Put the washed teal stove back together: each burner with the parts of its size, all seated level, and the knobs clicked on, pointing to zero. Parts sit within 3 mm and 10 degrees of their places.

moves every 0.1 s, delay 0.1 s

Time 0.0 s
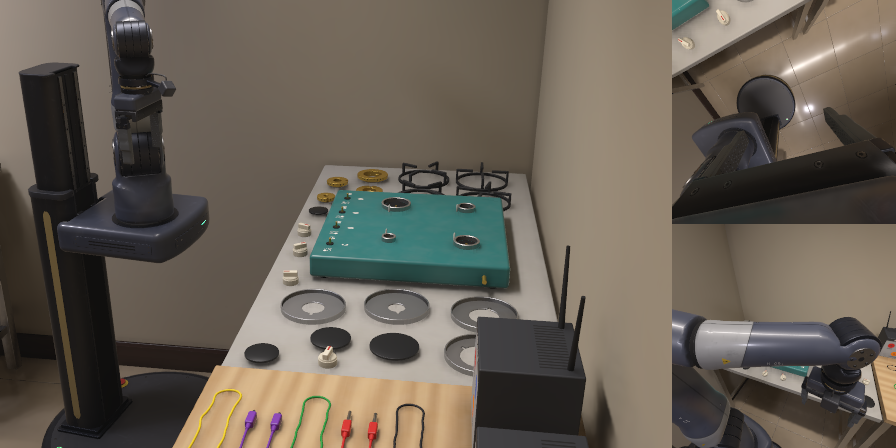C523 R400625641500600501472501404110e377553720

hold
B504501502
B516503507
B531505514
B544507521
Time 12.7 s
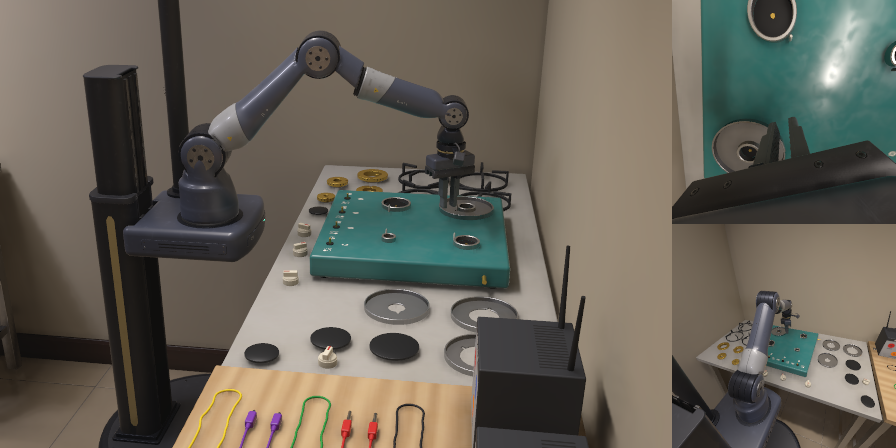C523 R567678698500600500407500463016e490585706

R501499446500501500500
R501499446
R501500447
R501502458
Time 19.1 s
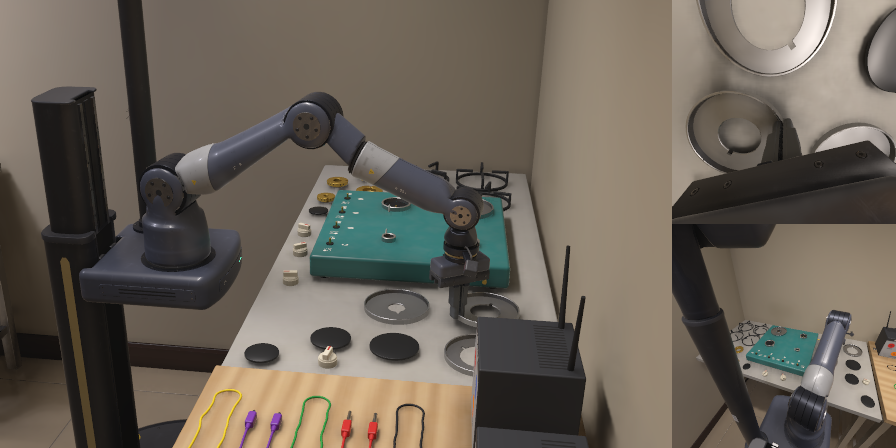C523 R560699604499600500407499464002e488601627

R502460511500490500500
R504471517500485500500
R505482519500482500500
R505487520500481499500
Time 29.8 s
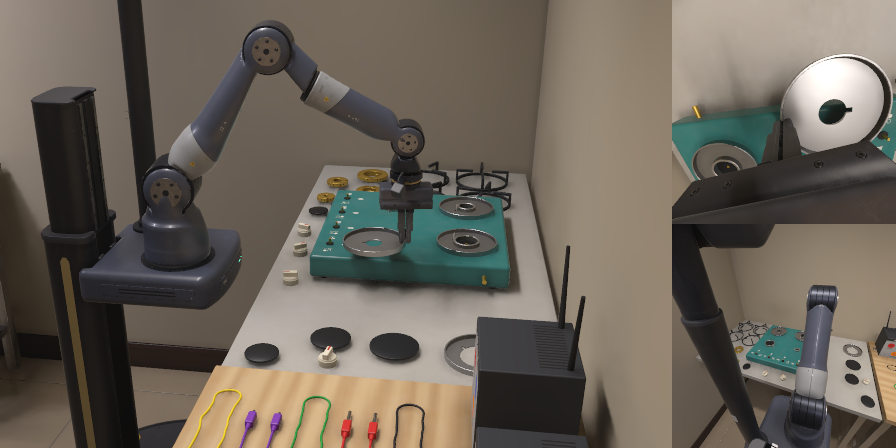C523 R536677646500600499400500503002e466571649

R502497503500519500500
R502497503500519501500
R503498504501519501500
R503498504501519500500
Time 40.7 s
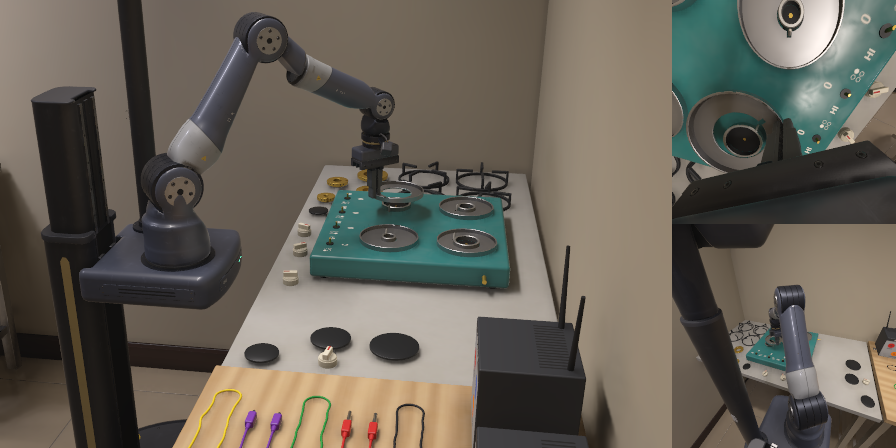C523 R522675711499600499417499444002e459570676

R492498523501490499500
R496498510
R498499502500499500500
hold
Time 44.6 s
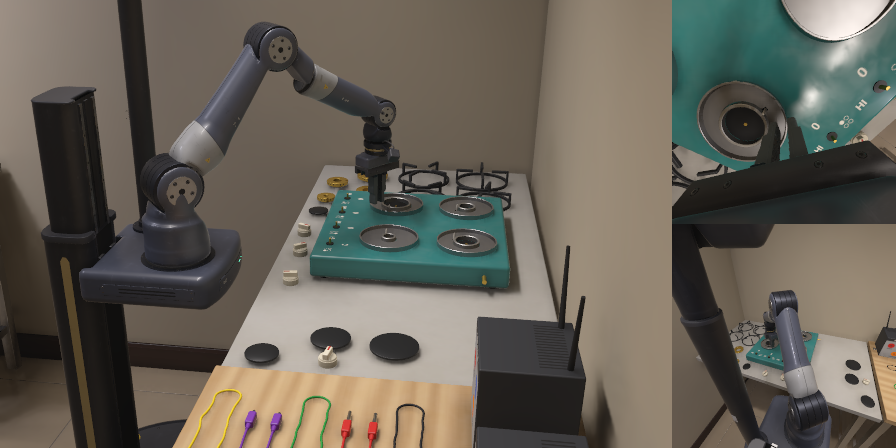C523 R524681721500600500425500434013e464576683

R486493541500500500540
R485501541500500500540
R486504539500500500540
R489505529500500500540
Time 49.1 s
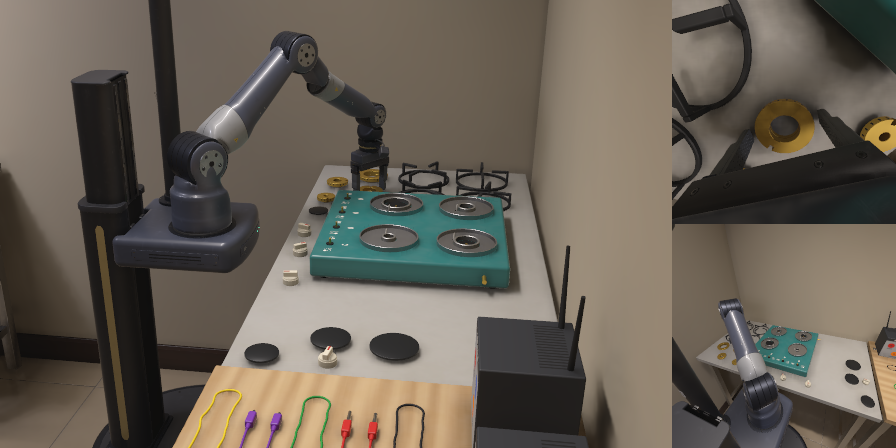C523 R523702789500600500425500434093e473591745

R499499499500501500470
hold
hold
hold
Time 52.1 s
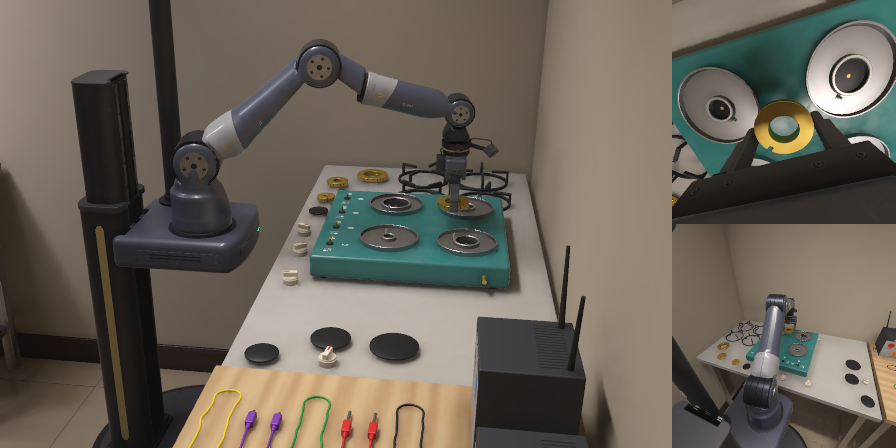C523 R571676694500600501491501400076e490588696

R524498449500489500500
R523499451500489500500
R518499461500491500500
R512499474499494499500
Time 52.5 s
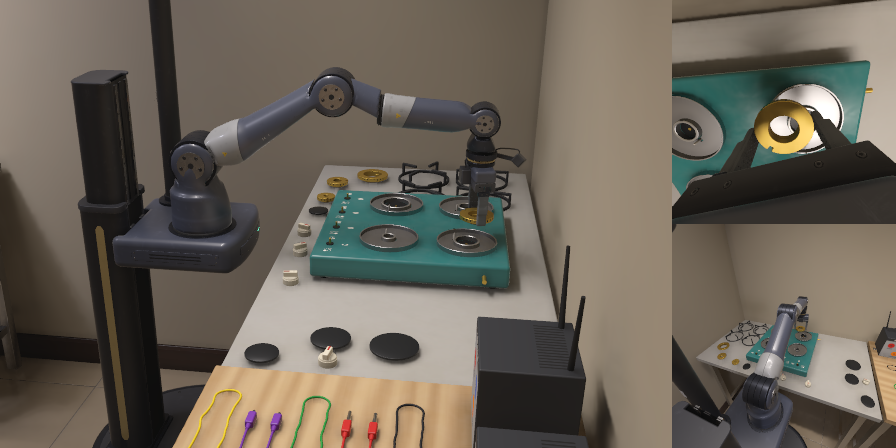C523 R581676673499600501507501400076e498602685

R506498486499497499500
hold
hold
hold
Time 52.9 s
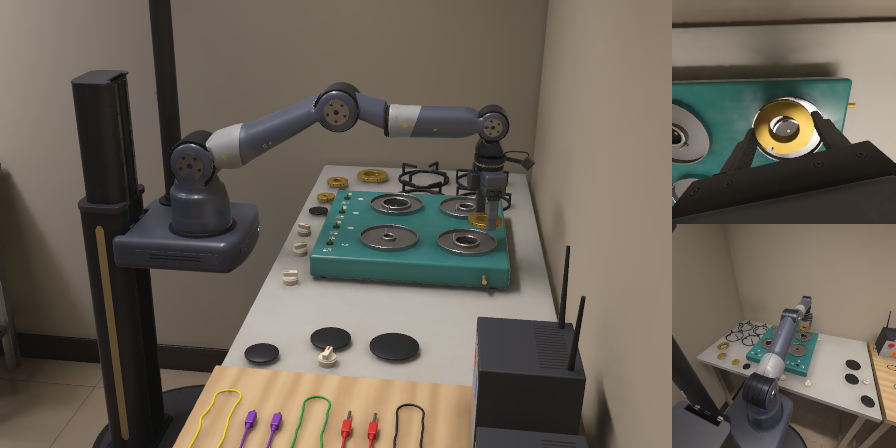C523 R584676668499600500511500401076e501610682

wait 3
R498499500
hold
hold
R499498500
R497499500
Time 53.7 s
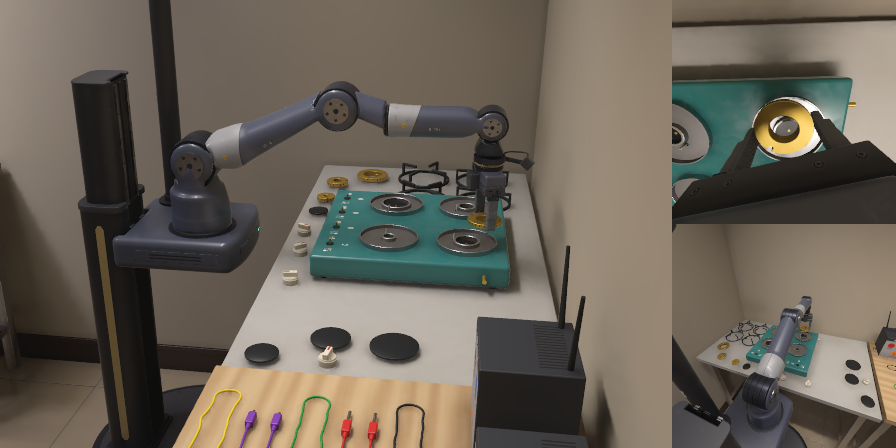C523 R584676668499600500511500401076e501609682

R489500499
R480502499
R478504499
R482506499
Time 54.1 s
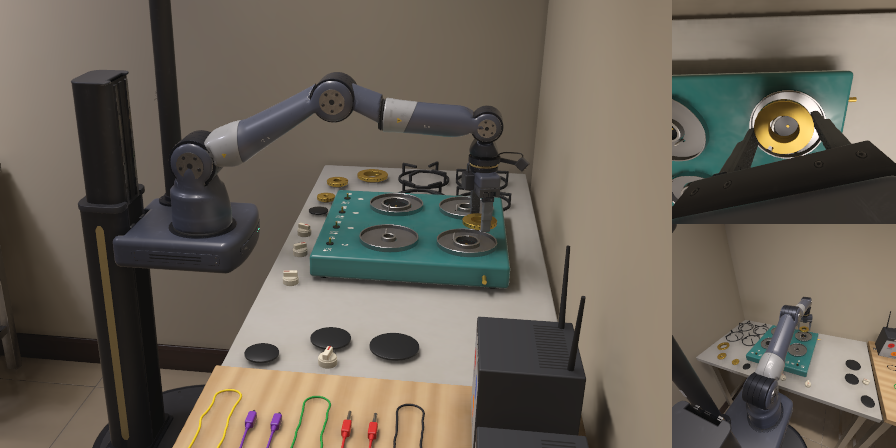C523 R580677668500600500511500401076e497602682

R488508499
R493508499
R496510499
R499511499
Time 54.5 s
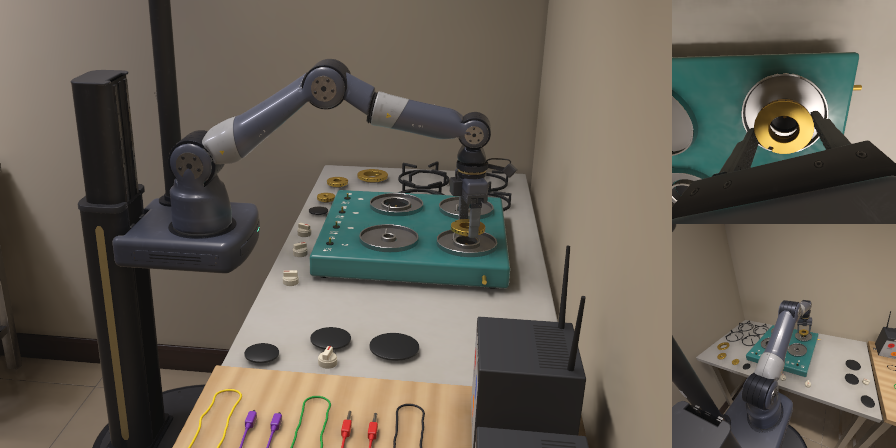C523 R574680668499600500511500401076e494597682

R499512500
R499511500
R499506500
hold
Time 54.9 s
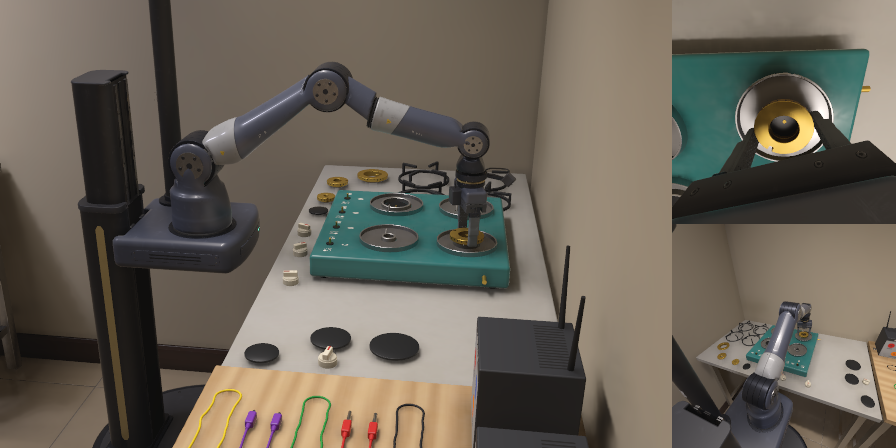C523 R574686668499600500511500401076e495598682

hold
R499499500500499500511
hold
hold
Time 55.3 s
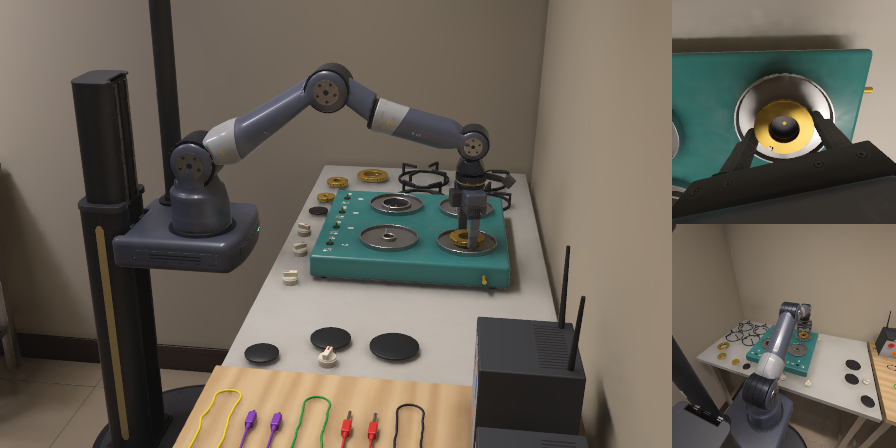C523 R574686668499600500512500401082e496599681

hold
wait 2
R499489501
R497480506
R492478522500501500500
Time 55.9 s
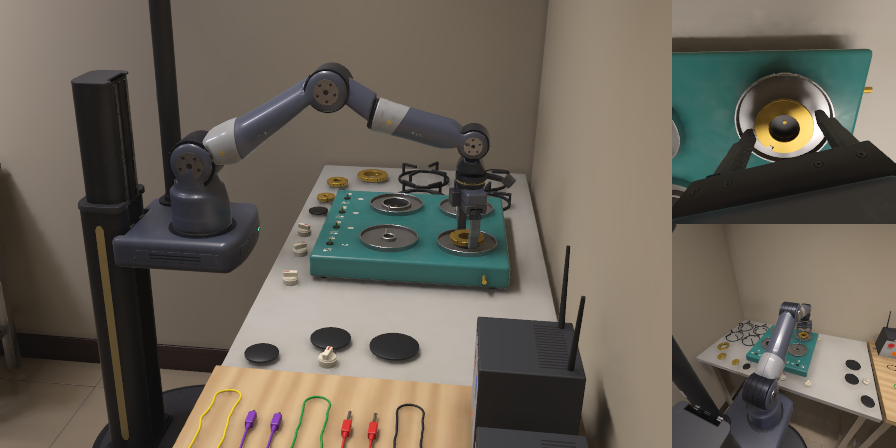C523 R574685668499600500512500401087e495598682

R488484537500501500522
R486490547
R484496550500501500500
R484499551
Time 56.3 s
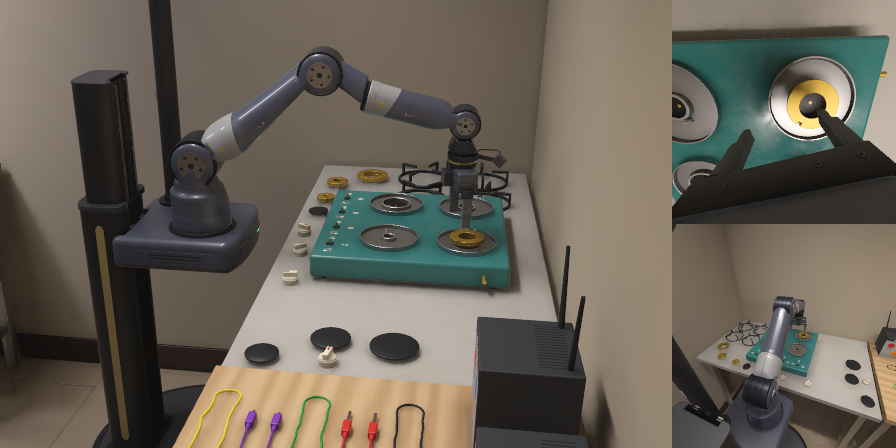C523 R570678682499600500511500401097e491590689

R484499551501501500500
R484500550501501500500
R484500550
R483500551500501500500
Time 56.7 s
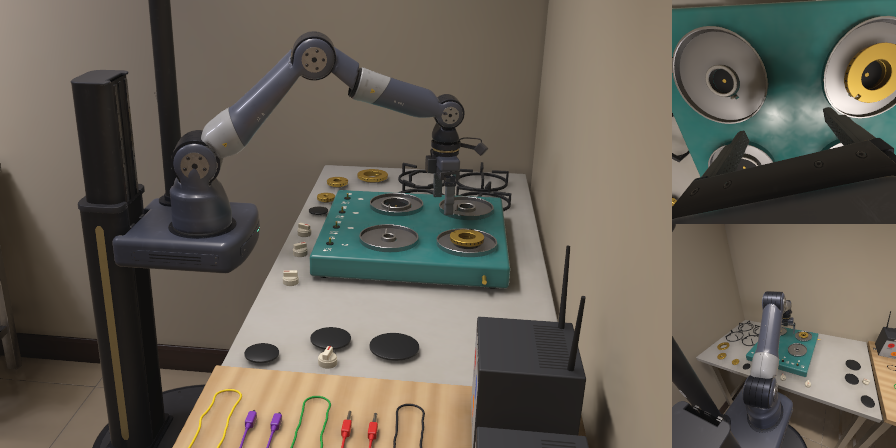C523 R563678704500600500509500400109e486584700

R483499551
R484499550
R484499551501501500500
R484500550
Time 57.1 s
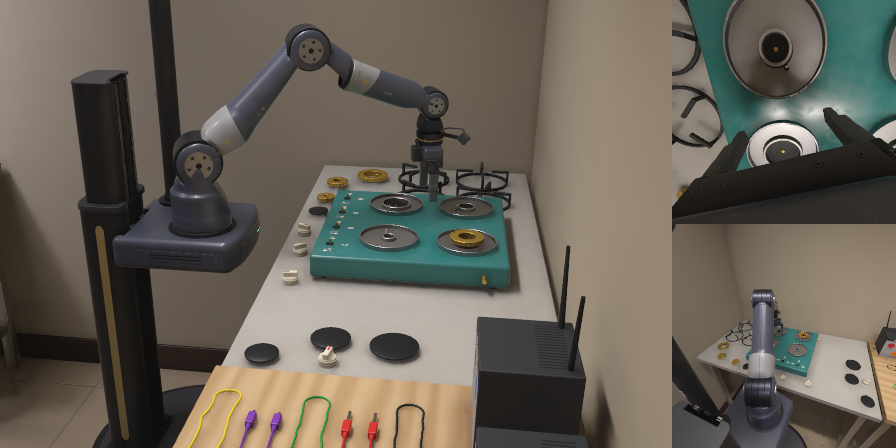C523 R556678727500600500508500400109e482581710

R484500550500501500500
R484500550
R484500551
R484503549501501500500
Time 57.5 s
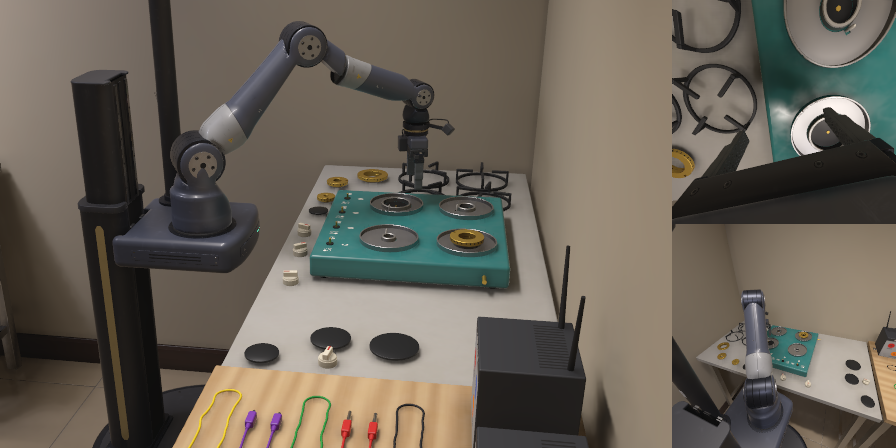C523 R550678749500600499507499400109e480582721

R484507549
R485510548501501500500
R484511548
R484512549500501500500
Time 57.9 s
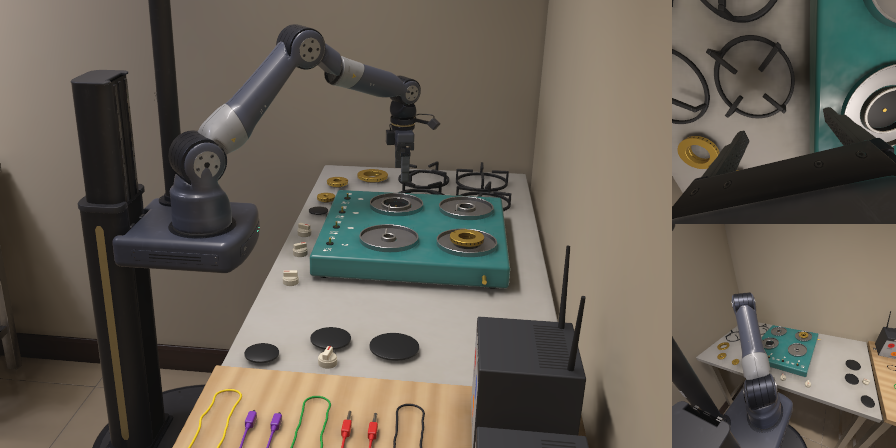C523 R543681771500600500505500400109e478586732

R485512548
R485512548
R484512548501501500500
R484512548
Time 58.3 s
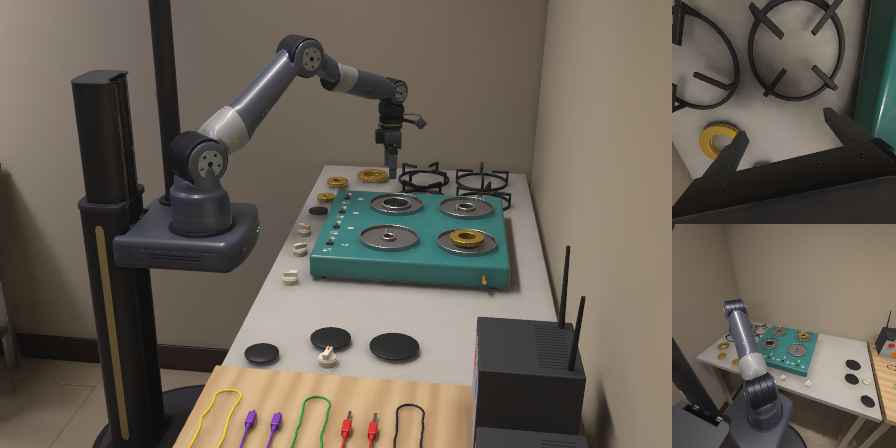C523 R537687793499600499505499400109e477594744

R485512548
R485512547501501499500
R485512546
R488509536
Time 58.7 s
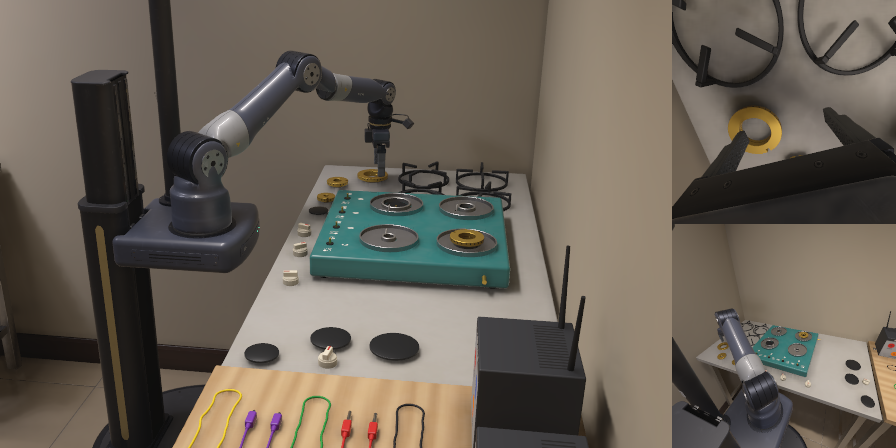C523 R531693814500600500503500400109e475606756

R492506524500500500500
R496502511
R498501503
hold
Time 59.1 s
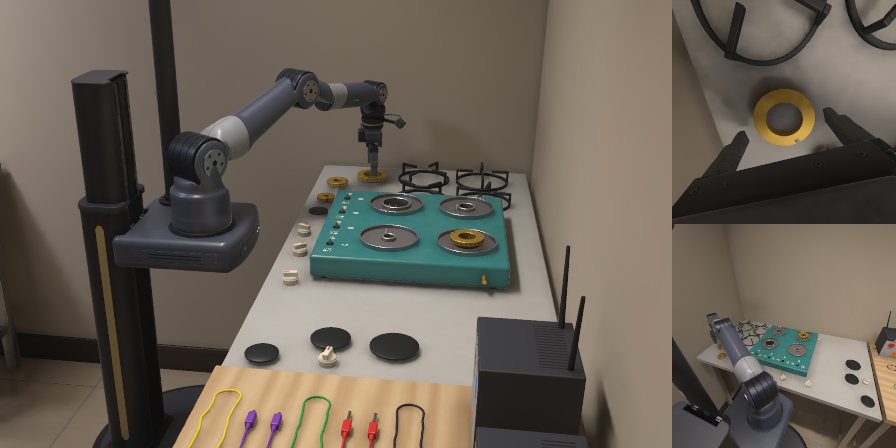C523 R527696826500600499503499400109e474618763

R499499499
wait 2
R500499499
R500499498
R500499498
hold
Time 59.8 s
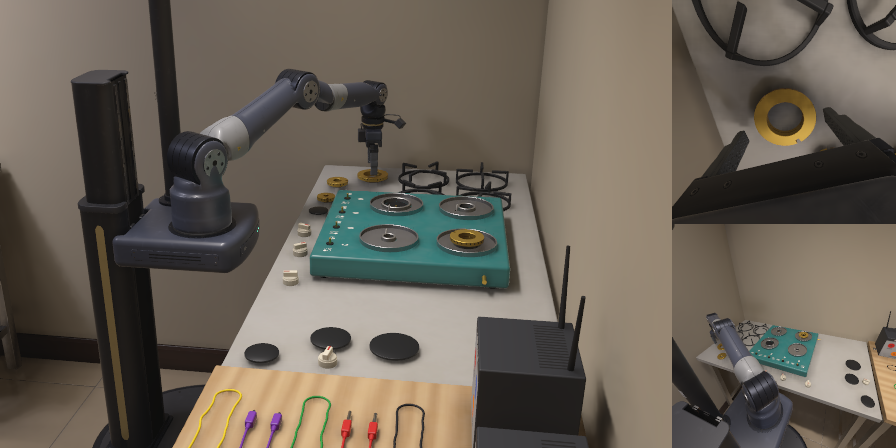C523 R527696826500600500503500400109e474618763

hold
R500504499
R500510498
R500513498
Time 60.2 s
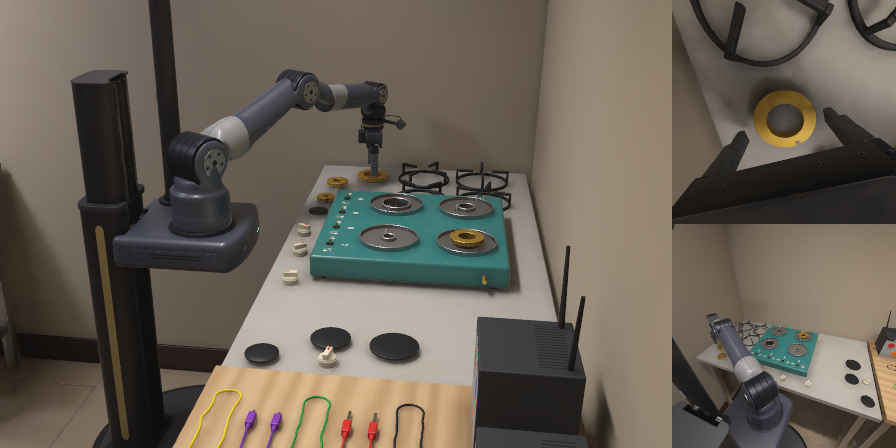C523 R527698826500600500503500400109e474618763

R499512499
R499508500
R499504499
hold
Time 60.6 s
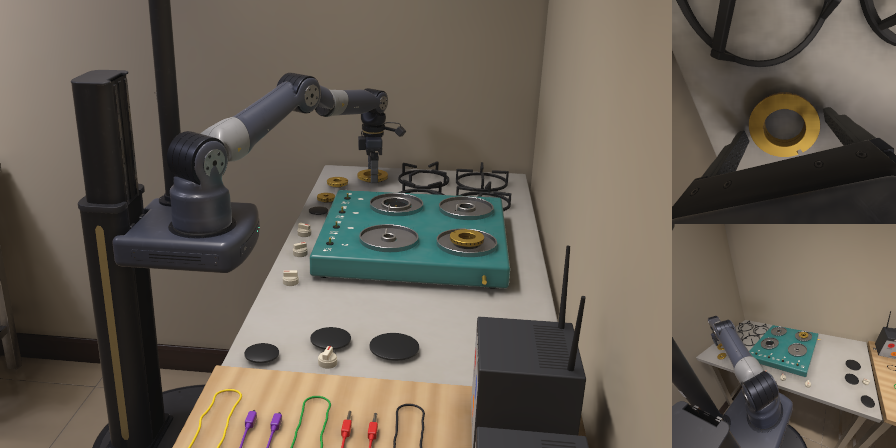C523 R527702826500600500503500400109e475621763

hold
R500499499500501500470
hold
hold
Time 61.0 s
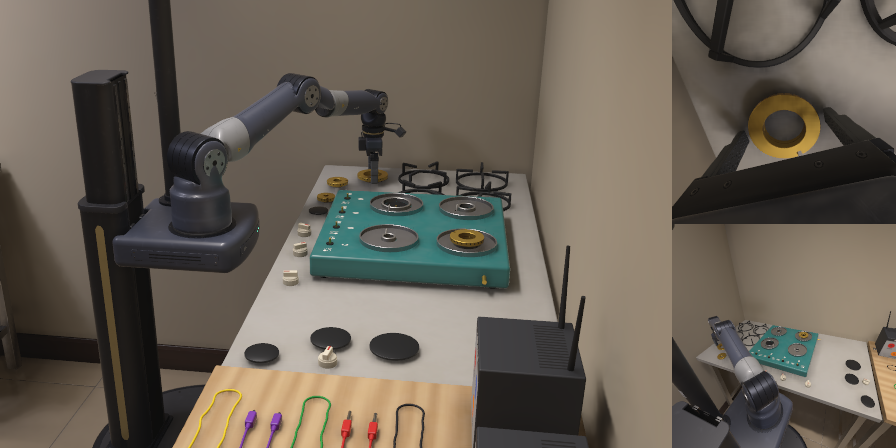C523 R528703826500600499502499400105e475621763

hold
hold
hold
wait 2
R499489496500499500500
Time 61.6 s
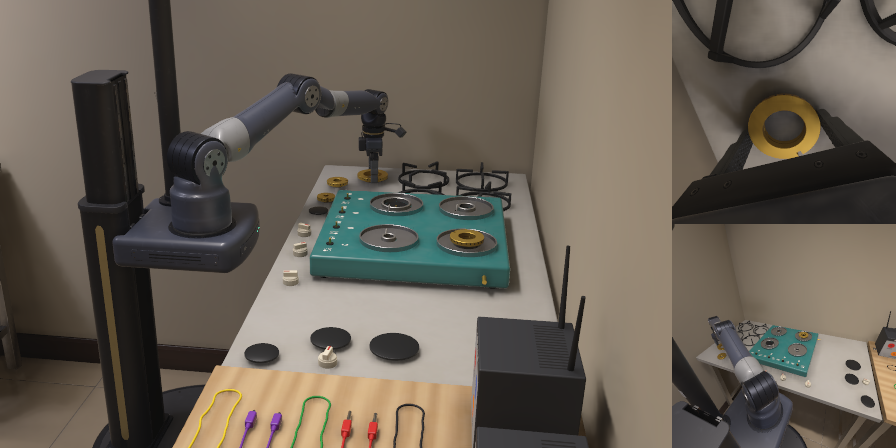C523 R528703825500600499502499400093e475621763

R501478491500497500500
R505471476501494500500
R508471460500490500500
R510472451500487500500
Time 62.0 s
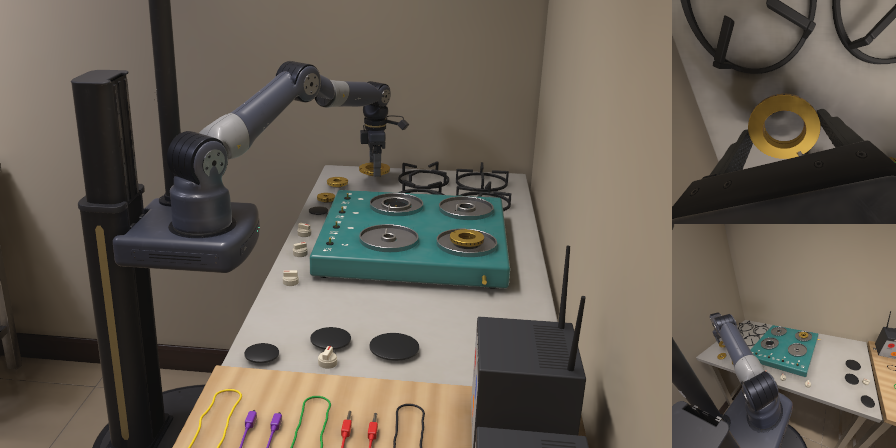C523 R529694818500600500509500400093e475612760

R511476449500487500500
R511481448500487500500
R511484446499486500500
R511486445499486500500
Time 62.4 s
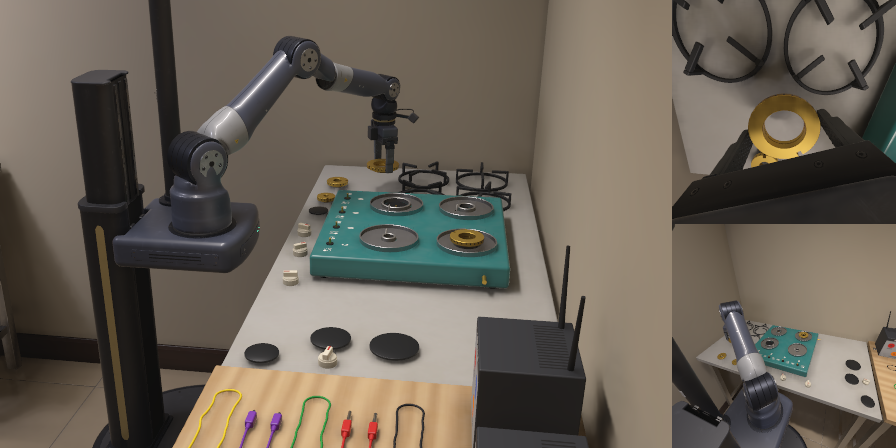C523 R534685796500600500529500404093e475594746

R512486447500486500500
R512486446500485500500
R511487447499486500500
R511488446499486500500
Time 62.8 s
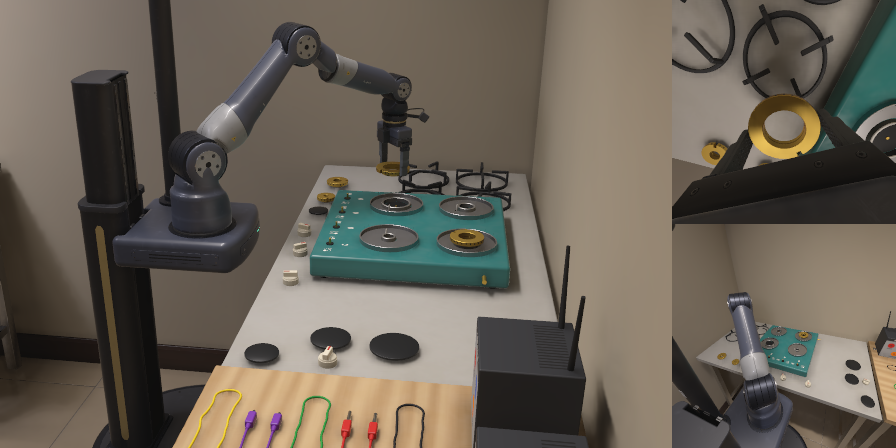C523 R540680773500600500549500413093e475584733

R511489445500486500500
R511492446500486500500
R511494448500486500500
R509496458499489500500
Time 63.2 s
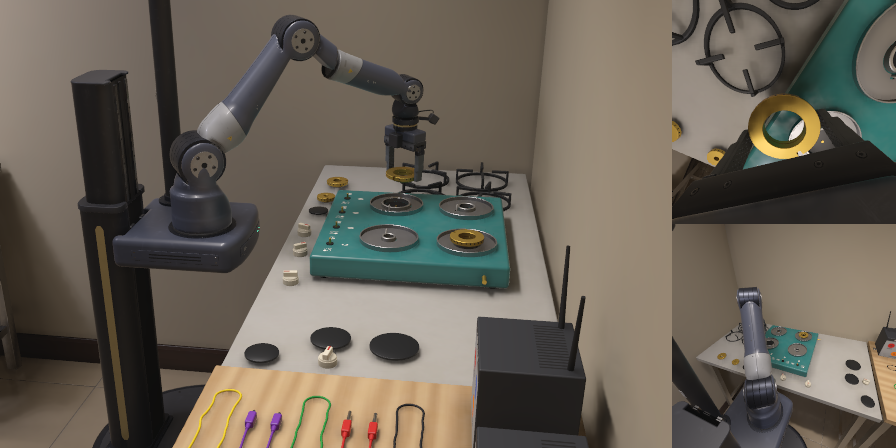C523 R545676749499600500567501425093e475578721

R506497470499493500500
R502498485500496500500
hold
hold
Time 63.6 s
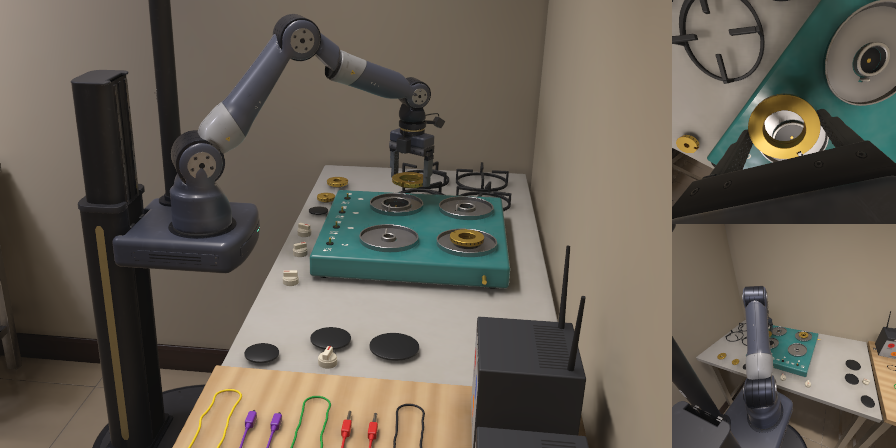C523 R547675739499600500574501432093e476577715

hold
R499499499
hold
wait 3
R488501488
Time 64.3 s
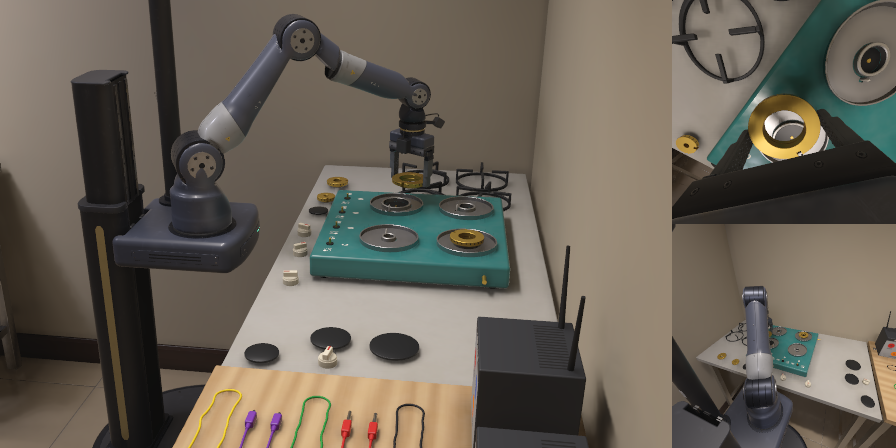C523 R547676739499600500574501432093e476577715

R479503478
R478504477
R483506483
R489508489
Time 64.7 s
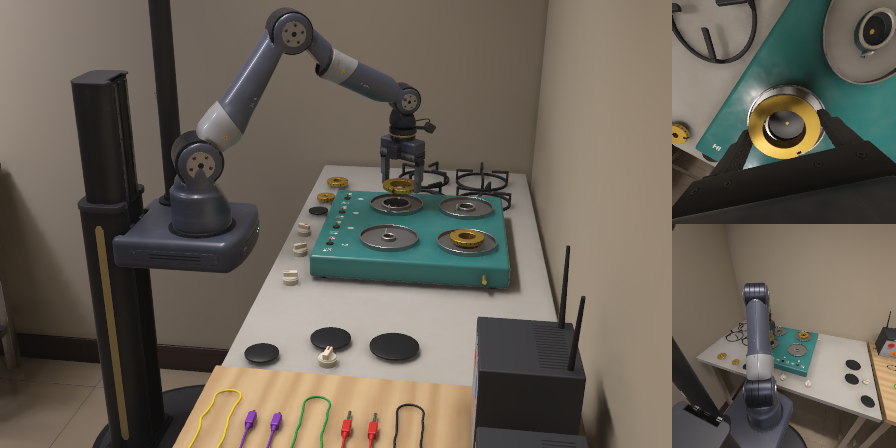C523 R540678731499600501573501432093e472573711

R493508493
R496510496
R499511498
R499511499
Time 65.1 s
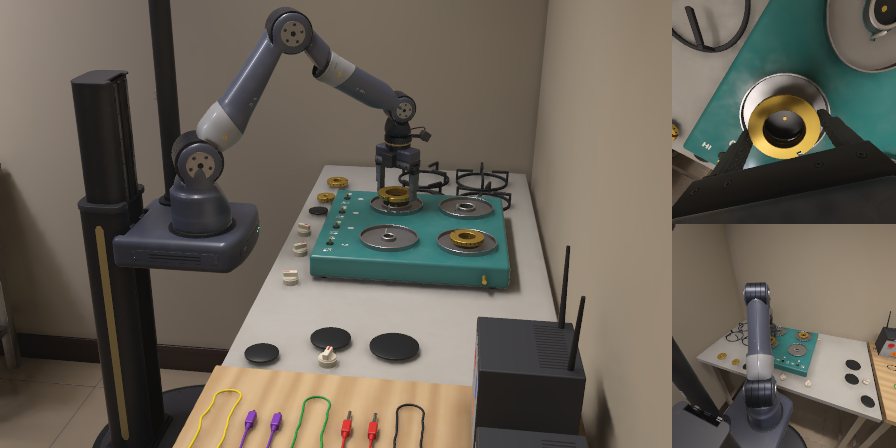C523 R538682729499600500574501432093e472572710

R499510499
R499506499
hold
hold
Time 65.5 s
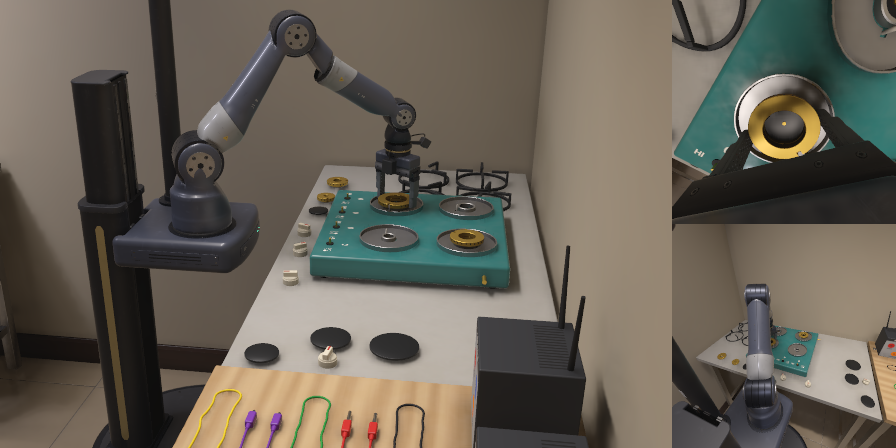C523 R538686729499600500574501432093e474574711

R499500500500500500510
hold
hold
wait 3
R499490500
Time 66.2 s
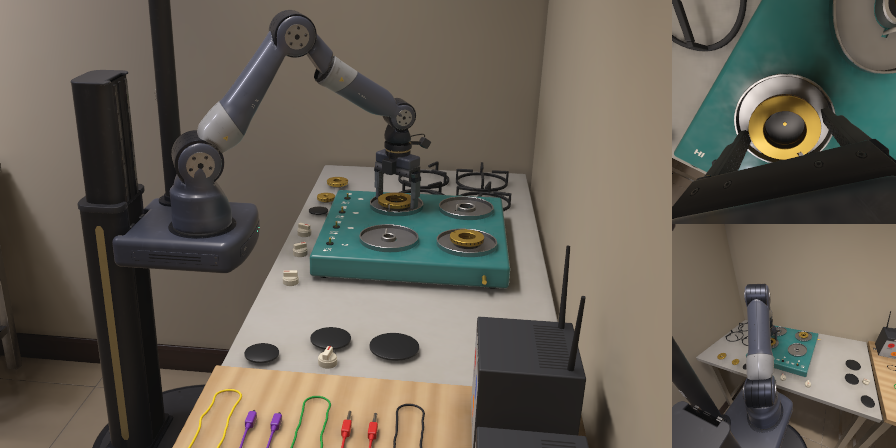C523 R538686729499600500574501432103e474574711

R497481504
R490479518
R483483533500499500476
R479490542
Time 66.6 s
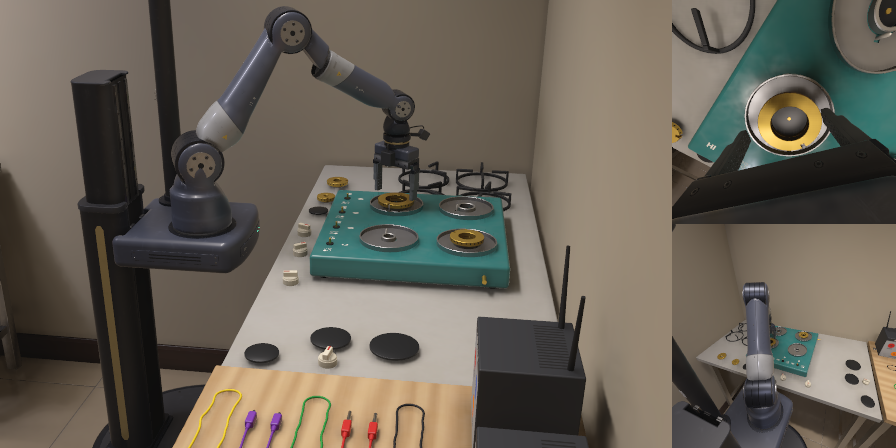C523 R536680732499600500574501432103e471571712

R478497545500499500500
R478501546500499500500
R478503545500499500500
R478507545501499500500
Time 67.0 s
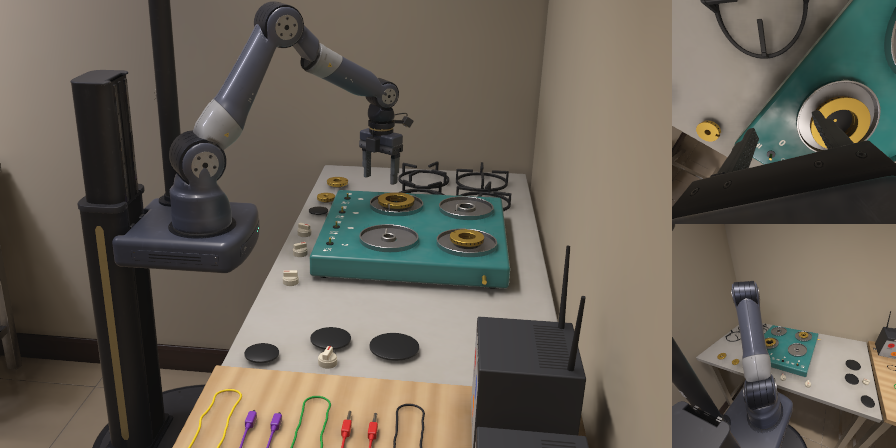C523 R527678752500600499575500433079e466570720

R479511545501498500500
R479513544
R479513543
R479513543501499500500
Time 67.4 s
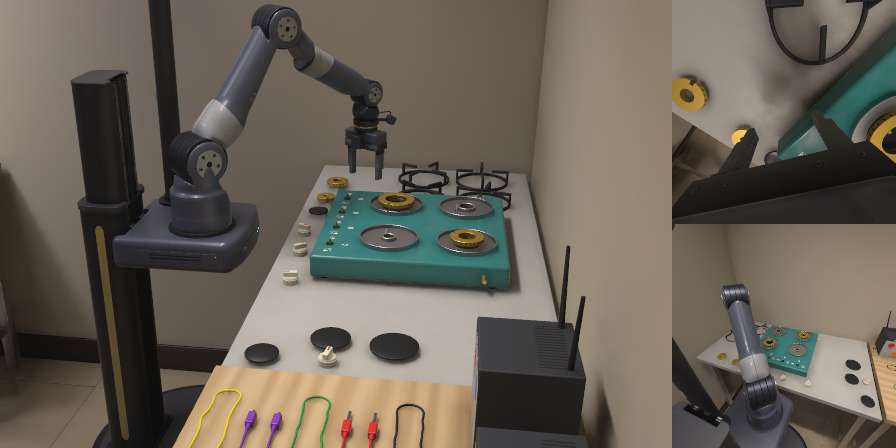C523 R518683772500600499576500435079e464573731

R479515544
R479515543500499500500
R479515544500499500500
R479514544501499500500
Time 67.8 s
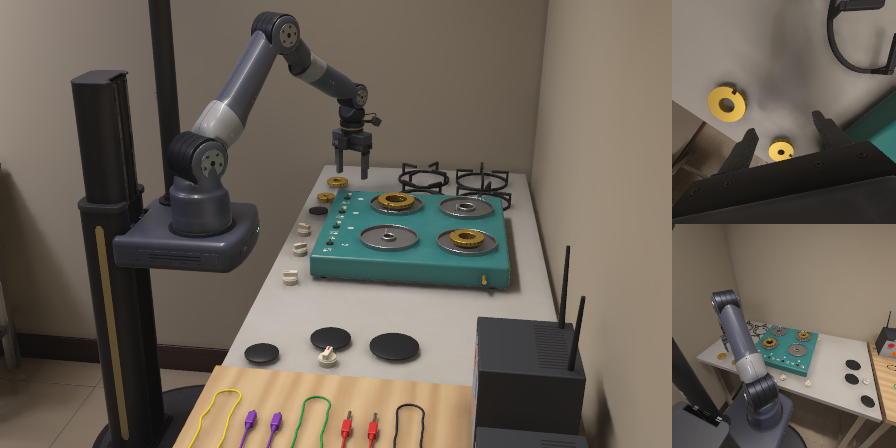C523 R509689791500600499577500436079e462579742

R480513541501499500500
R484510532
R489507522
R495503511501499500500
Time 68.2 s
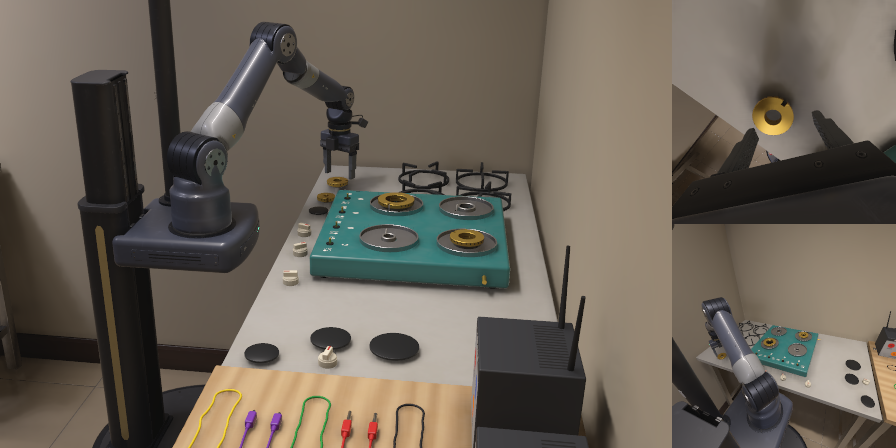C523 R501695808500600499578500437079e460587753

hold
R500499499500500500500
hold
hold
R500503498
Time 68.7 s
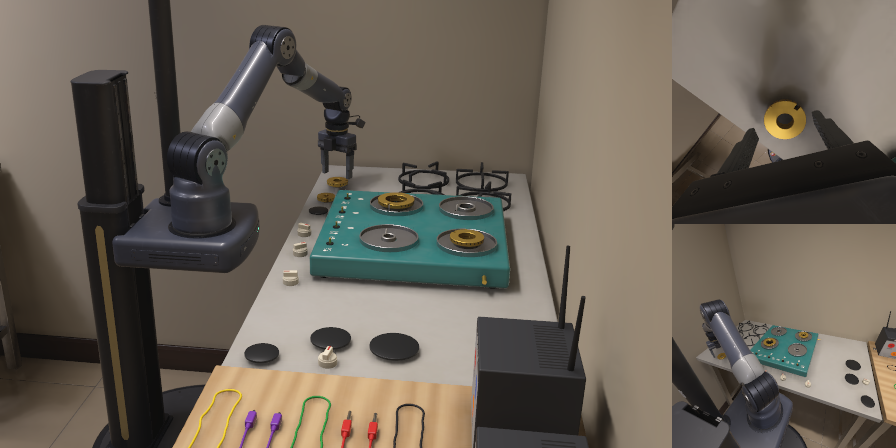C523 R500696811500600499578500437079e460588755

R500508498
R500512499
R500513499
R500510499
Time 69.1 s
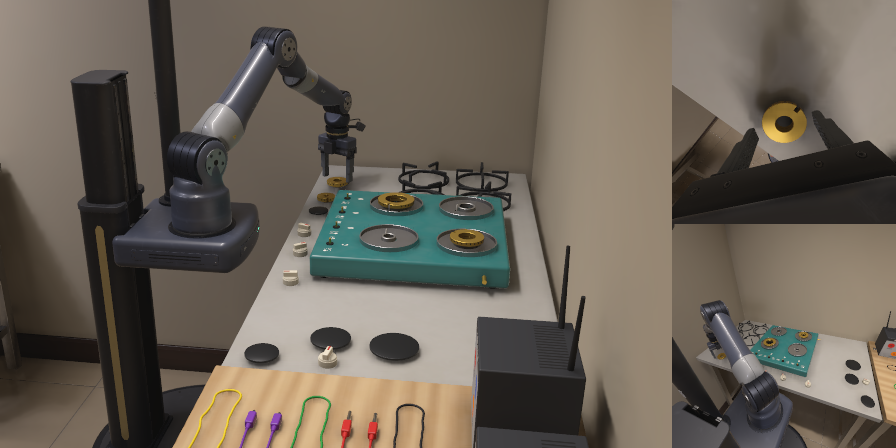C523 R500700811500600499578500437079e461590756

R500504499
hold
R499500499500500500470
hold
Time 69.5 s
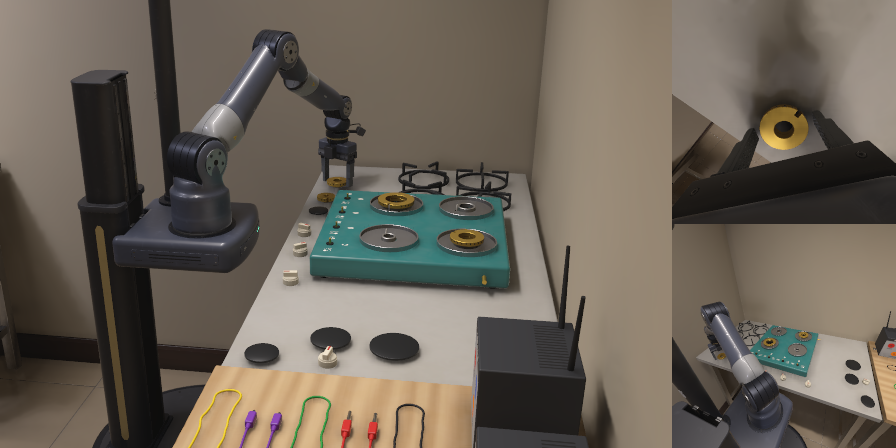C523 R500702811500600499578500437079e461591756

hold
hold
hold
hold
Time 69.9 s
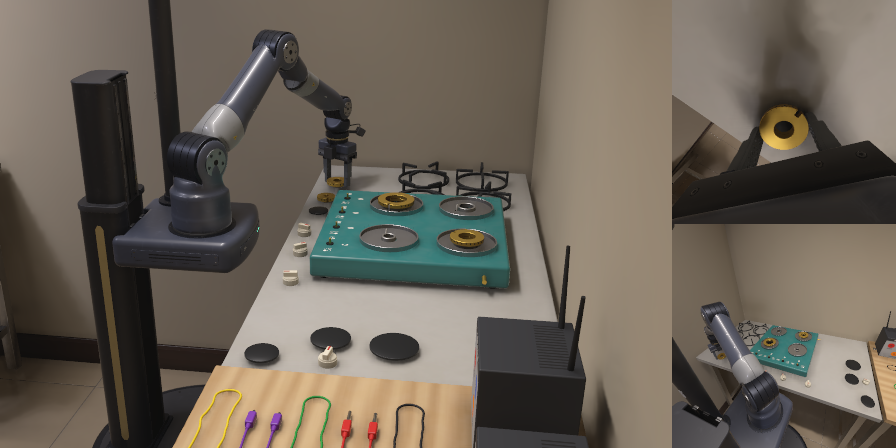C523 R500703811500600499578500437062e461592756

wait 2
R502488497501502500500
R504479494501504500500
R510478486500510500500
R516484478499516500500
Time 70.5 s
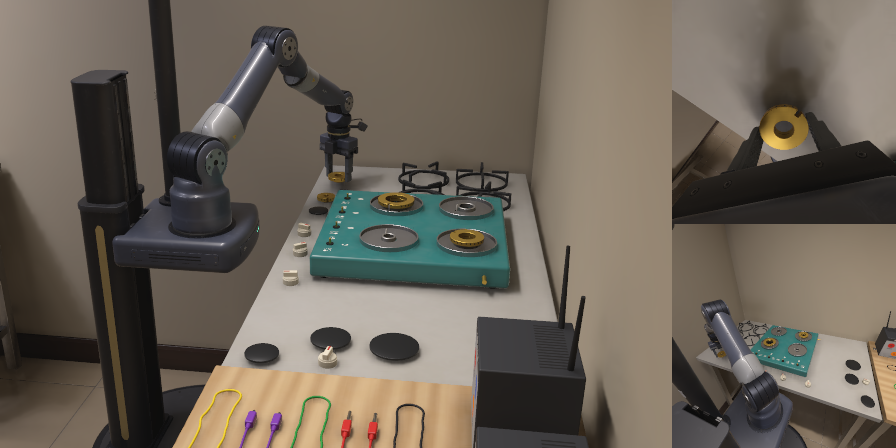C523 R501697809500600500575500434062e461589754

R520487475500519500500
R520489475500519500500
R519490476500519500500
R519491476500519500500
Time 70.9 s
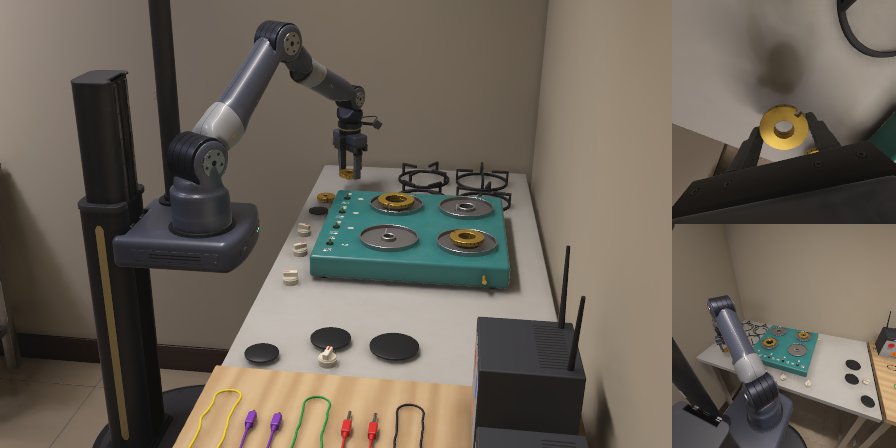C523 R510692799499600500553500415062e463585748

R519490475500519499500
R519490475500519499500
R519490476500519500500
R519491476500519500500
